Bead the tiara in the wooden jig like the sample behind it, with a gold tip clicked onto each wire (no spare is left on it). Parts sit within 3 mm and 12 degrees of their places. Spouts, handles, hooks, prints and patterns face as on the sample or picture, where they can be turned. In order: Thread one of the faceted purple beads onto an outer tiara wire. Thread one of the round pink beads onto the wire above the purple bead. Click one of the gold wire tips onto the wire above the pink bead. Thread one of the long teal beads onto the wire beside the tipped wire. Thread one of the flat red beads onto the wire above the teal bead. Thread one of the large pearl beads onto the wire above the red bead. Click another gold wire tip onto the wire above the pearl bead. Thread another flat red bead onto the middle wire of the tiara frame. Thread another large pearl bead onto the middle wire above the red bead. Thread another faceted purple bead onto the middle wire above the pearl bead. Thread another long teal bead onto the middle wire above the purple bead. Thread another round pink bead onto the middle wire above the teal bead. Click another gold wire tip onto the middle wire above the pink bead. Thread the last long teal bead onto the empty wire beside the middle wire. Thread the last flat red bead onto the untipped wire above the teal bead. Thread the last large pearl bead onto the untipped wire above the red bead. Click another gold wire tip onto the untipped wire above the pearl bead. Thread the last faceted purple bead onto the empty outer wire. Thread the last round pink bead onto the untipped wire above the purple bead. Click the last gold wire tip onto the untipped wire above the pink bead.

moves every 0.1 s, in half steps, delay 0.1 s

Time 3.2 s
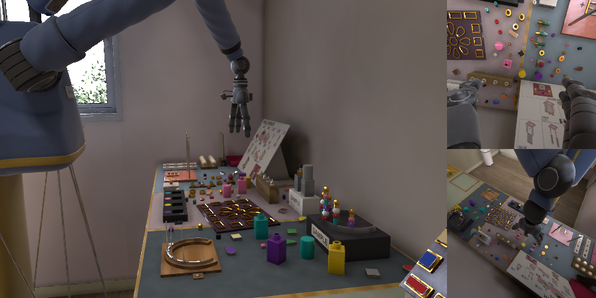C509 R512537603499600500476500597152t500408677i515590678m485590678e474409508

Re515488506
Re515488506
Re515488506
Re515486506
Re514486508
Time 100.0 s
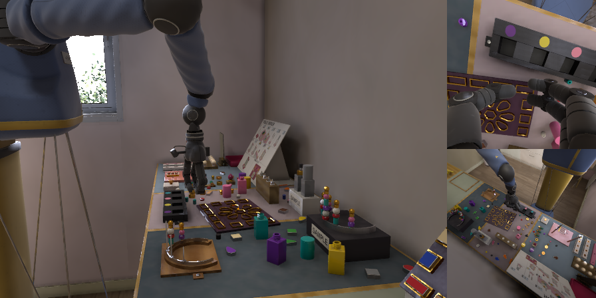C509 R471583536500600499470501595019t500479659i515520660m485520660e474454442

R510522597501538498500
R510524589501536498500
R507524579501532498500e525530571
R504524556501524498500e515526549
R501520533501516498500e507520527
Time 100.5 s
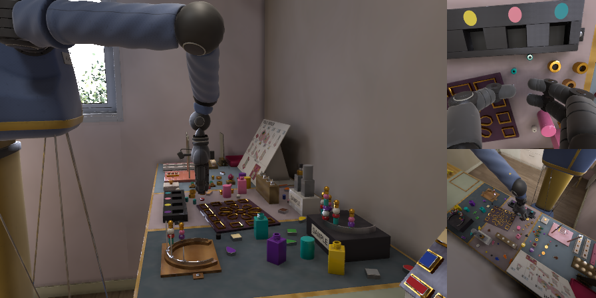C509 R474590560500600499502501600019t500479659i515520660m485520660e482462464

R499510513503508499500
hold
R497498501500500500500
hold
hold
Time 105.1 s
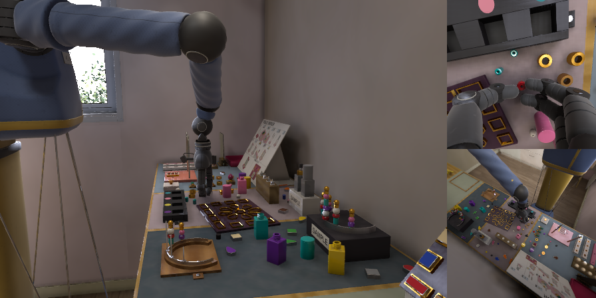C509 R475591561500600500510500599006t500484658i515515660m485509659e481461461

R488444426500524500500i500498499
R487454408500528500500
R485466400500530500500e449480398
R484476398497530501500e446480398
R484480398497528501500e439486399
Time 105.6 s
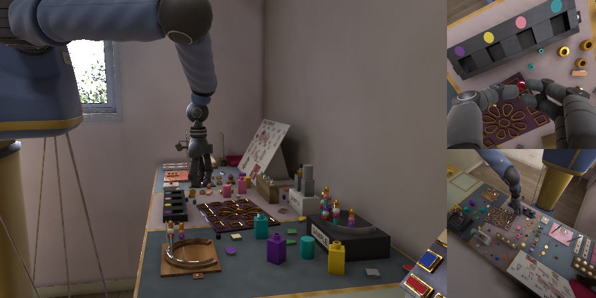C509 R472579538501600501535499594005t500484658i515515660m485509659e470454435

R484482398499528502500e430488395
R482482396500530500500e422492400
R482482396500530500500e417490402
R484484398499530502500e415490408
R485482396499530502500e407494410
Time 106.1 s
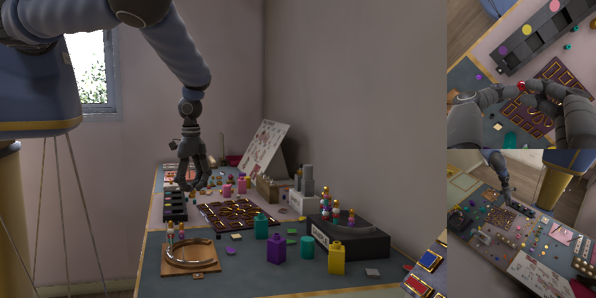C509 R469575509500600501559499581005t500484658i515515660m485509659e449451408

R485482396498528499500e402494414
R483482395498528499500e397494418
R482482396498530499500e396492424
R482484396499530502500
R484484398499528502500
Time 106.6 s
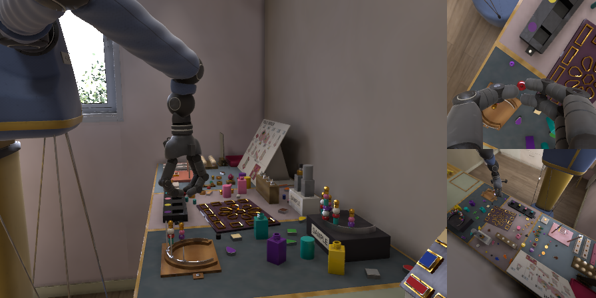C509 R465571480501600500579499561005t500484658i515515660m485509659e422449386

R484482398498528499500
R485484400498530499500
R485486405498530499500
R486492410499528502500
R486498422499526502500
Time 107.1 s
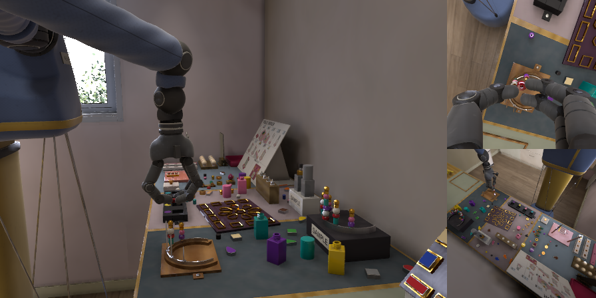C509 R462567453501600500593499537005t500484658i515515660m485509659e395450374

R492504444498520499500
R494506466498512499500
R497504486498506499500
hold
hold
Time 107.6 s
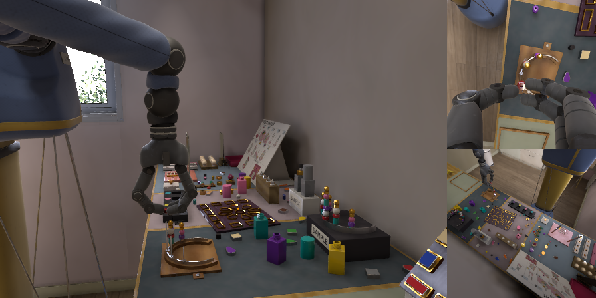C509 R461569442500600500597500525005t500484658i515515660m485509659e387450371

hold
hold
hold
R498496503
hold
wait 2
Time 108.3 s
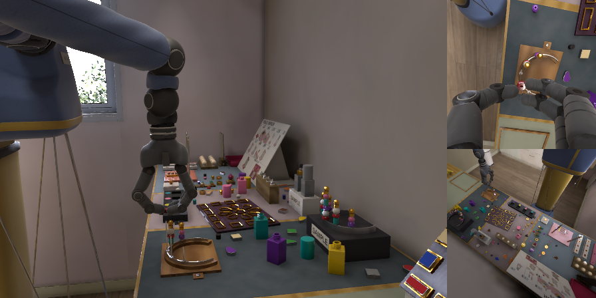C509 R461569442500600500597500525005t500484658i515515660m485509659e387450371

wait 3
R497510498
R496522495
R496524495
R498518499
R497518501
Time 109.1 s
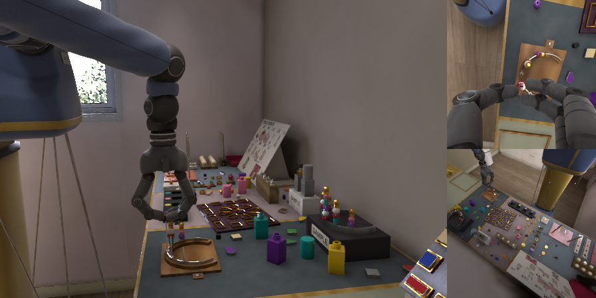C509 R460573441500600500597500525005t500484658i515515660m485509659e388450372

R496522502
R496534502
R497544501
R499550502
R499552502
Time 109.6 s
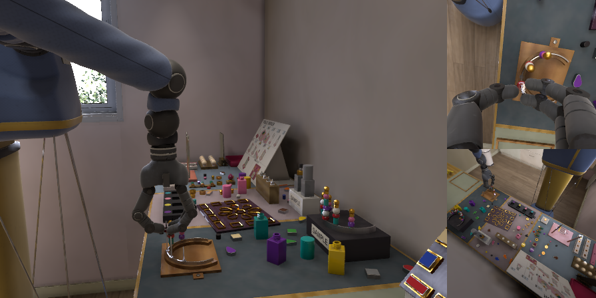C509 R460583441500600500597500525005t500484658i515515660m485509659e392451373

R497542501
R497528501t500501500
R496512502i500499500
Rt500499500i500501500m500501500
Rt500498500i500502500m500503500
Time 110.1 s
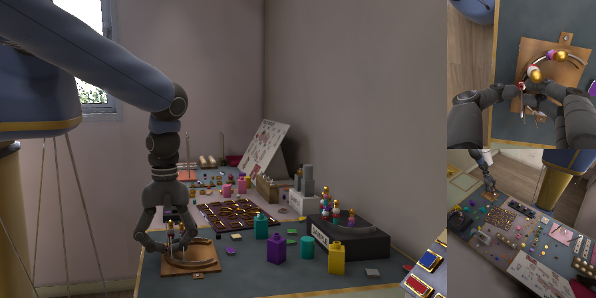C509 R460592441500600500597500525006t500484659i515515660m485509659e395453374

Rt500496500i500504500m500504500
Rt500496500i500504500m500504500
Rt500498500i500501500m500507501
hold
hold
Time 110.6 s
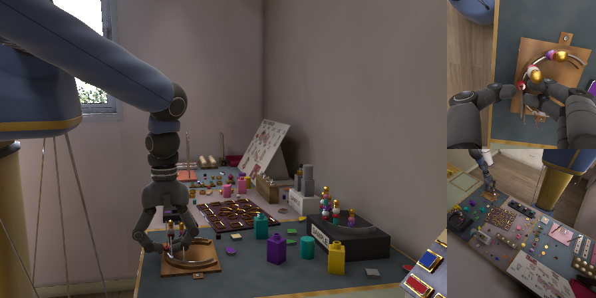C509 R460592441500600500597500525015t500480659i515519660m485515660e395452374

Rm500502500
hold
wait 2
R497484501t500498500i500503500m500503500
R497466501
R498448503i500502500m500502500
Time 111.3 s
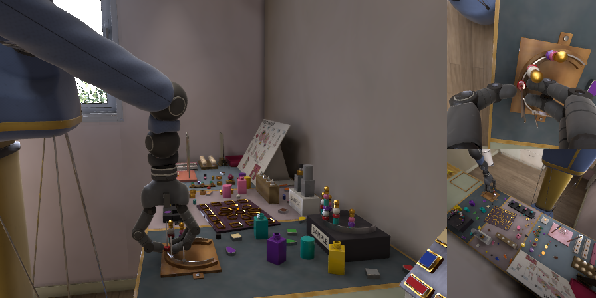C509 R460590441500600500597500525018t500479659i515519660m485519660e393452373

R496436502
R497428501
R499426502
R500420504
R504418516499498502500
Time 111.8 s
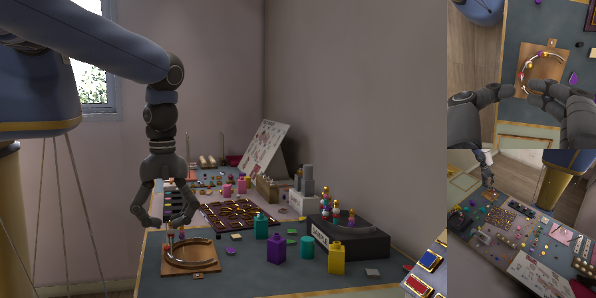C509 R460572441501600500597499525020t500478658i515520660m485520660e387450371

R515444549499496502500
R531480581499494502500
R540506598499494502500
R537516601500494500500
R534520599500494500500
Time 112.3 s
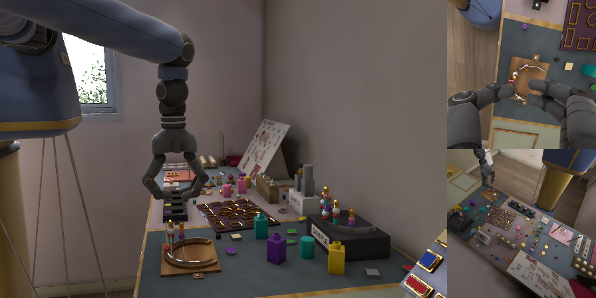C509 R467565458500600499596500529020t500478658i515520660m485520660e407451379

R534518599500494500500
R534518599501494498500e607476559
R534518599501494498500
R541518608501492498500
R541520608500492500500
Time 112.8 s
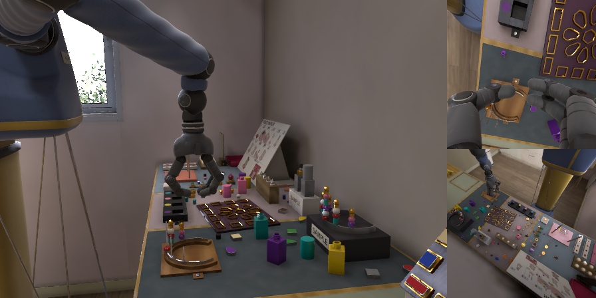C509 R477570485500600500594500535020t500478658i515520660m485520660e437449397

R537518599500494500500e584508571
R533518597501494498500e579506575
R533516597501494498500
R535518598501494498500
R536518600501494498500
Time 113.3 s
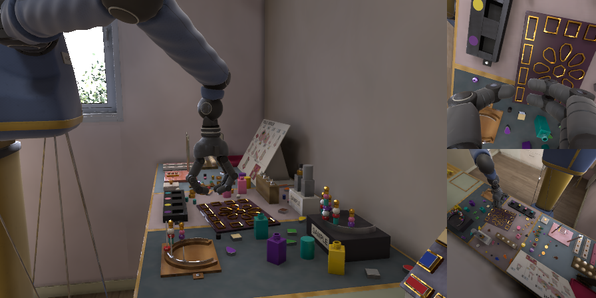C509 R487576511500600499592500540020t500478658i515520660m485520660e459452420

R536518600501492498500e560516582
R537518599501492498500e557516588
R535516598501494498500e553512587
R535518598501494498500
R534516595501494498500
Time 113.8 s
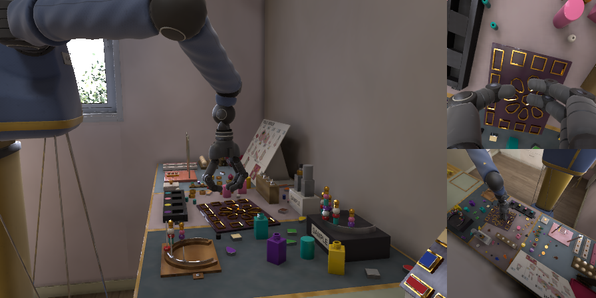C509 R497582538500600499589500546020t500478658i515520660m485520660e475456445

R534518592500494500500
R531520588501494498500
R528522582501494498500e527516579
R524522570501494498500
R517520550
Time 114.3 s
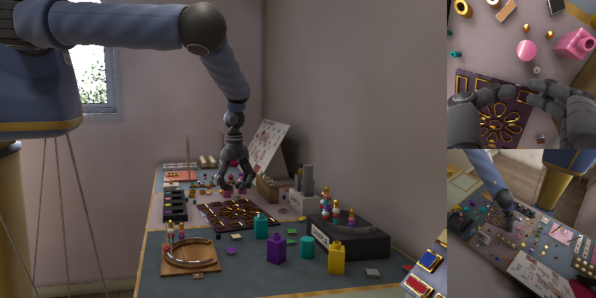C509 R506589562500600499586501551020t500478658i515520660m485520660e484460469

R508518530501498498500
R502510513
hold
hold
hold
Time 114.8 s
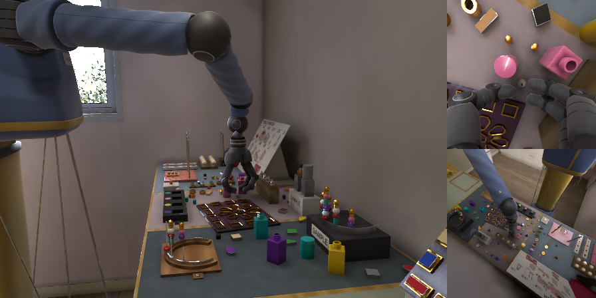C509 R508592567500600500585500552020t500478658i515520660m485520660e484463472

hold
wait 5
R498498499
hold
hold
hold
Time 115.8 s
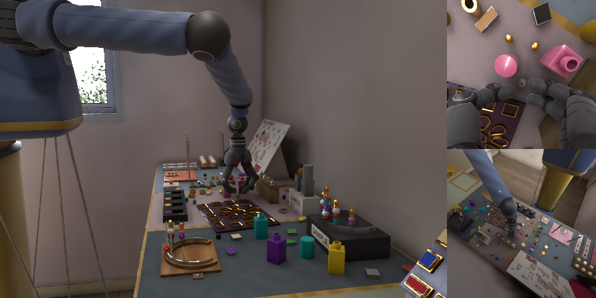C509 R508592567500600500585500552020t500478658i515520660m485520660e484463472

R500506500
R501514498
R501520498
R500520500
R499518502
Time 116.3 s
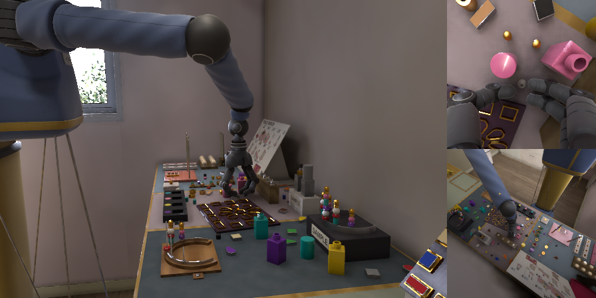C509 R509597566500600500585500552020t500478658i515520660m485520660e484465472

R499512502
R497506501
hold
hold
Rt500505500i500496500m500496500
Rm500495500
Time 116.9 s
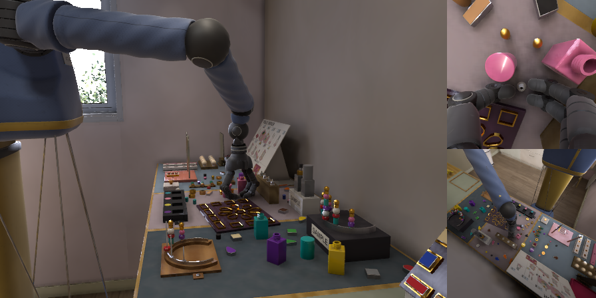C509 R509599566500600500585500552020t500478658i515520660m485520660e484467473

Rt500505500i500496500
Rt500503501i500496501m500495501
Rt500503501i500496501m500496501
Rt500498500i500501500m500495500
Rt500497500m500495500
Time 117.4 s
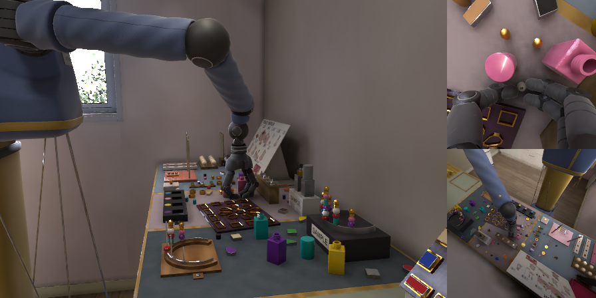C509 R509598567500600500585500552008t500484659i515515660m485513660e484467473

Rm500495500
Rt500500501i500500501m500501500
Rt500502500i500498500m500501500
Rm500501500
hold
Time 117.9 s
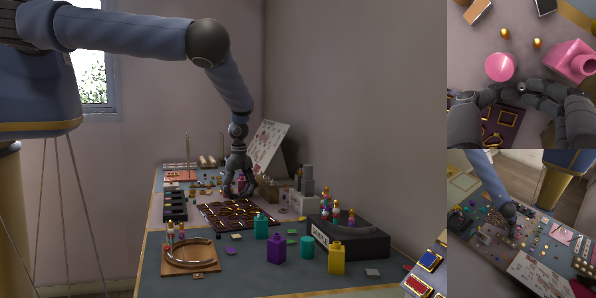C509 R509599566500600500585500552008t500483658i515516660m485510660e484467473

Rm500499500
hold
hold
R497488501
R497476501
R496466495t500502500e501476494
